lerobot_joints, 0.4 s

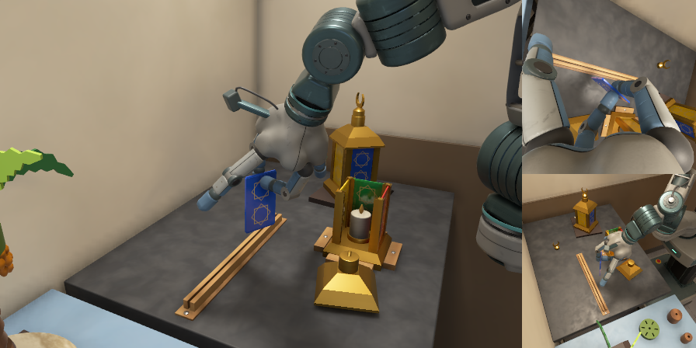R joints -5 -33 -2 122 36 40 128, 588 93 152, 44 -23 -87, -47 -88 0, 160, tips 0 -113 147, 19 0 159, 0 112 147, 8 0 142. Torso joints 493. Base. Camera 332 645 414, 41 -84 -36, -90 -44 1
{"j1.pos": -4.8, "j2.pos": -33.3, "j3.pos": -1.6, "j4.pos": 122.4, "j5.pos": 36.1, "j6.pos": 39.8, "j7.pos": 128.0, "grip.pos": 100, "thumb_x.pos": 0.0, "thumb_y.pos": -112.8, "thumb_z.pos": 146.7, "index_x.pos": 19.1, "index_y.pos": 0.0, "index_z.pos": 158.8, "middle_x.pos": 0.0, "middle_y.pos": 112.5, "middle_z.pos": 147.0, "ring_x.pos": 7.7, "ring_y.pos": 0.0, "ring_z.pos": 142.4, "t1.pos": 492.6, "forward.pos": 0.0, "left.pos": 0.0, "turn_left.pos": 0.0}

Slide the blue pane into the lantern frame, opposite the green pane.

{"j1.pos": -8.0, "j2.pos": -34.1, "j3.pos": -3.3, "j4.pos": 121.1, "j5.pos": 49.5, "j6.pos": 49.5, "j7.pos": 135.9, "grip.pos": 100, "thumb_x.pos": 0.0, "thumb_y.pos": -112.8, "thumb_z.pos": 146.8, "index_x.pos": 5.3, "index_y.pos": 0.0, "index_z.pos": 151.8, "middle_x.pos": 0.0, "middle_y.pos": 112.4, "middle_z.pos": 147.1, "ring_x.pos": 10.7, "ring_y.pos": 0.0, "ring_z.pos": 140.7, "t1.pos": 493.0, "forward.pos": -0.1, "left.pos": 0.0, "turn_left.pos": 0.0}
